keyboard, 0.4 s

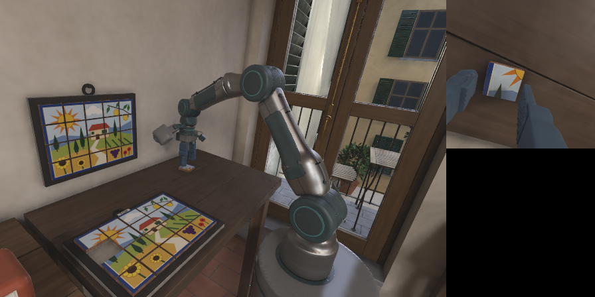R -136 431 933, -5 100 -8, -41 -9 -91, 61. Base. Camera 1332, 4 35 94, 99 -10 0

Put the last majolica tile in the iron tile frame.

> f20 s1
